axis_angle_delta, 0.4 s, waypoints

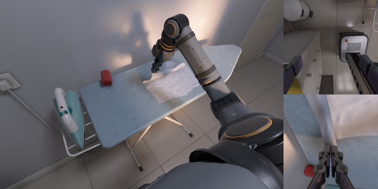R 527 -362 1005, 28 11 -95, -93 26 -25, 1. L 402 337 1132, 0 0 -100, 0 -100 0, 106. Camera 119 -40 1436, 54 -33 -77, -52 -85 0

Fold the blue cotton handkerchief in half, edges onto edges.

right position: -5.9 0.7 -5.6; rotation: 0.23 0.54 -0.81 19.8; gripper: 0.5
left position: 0.1 0.0 0.0; rotation: 0.48 -0.87 -0.11 0.1
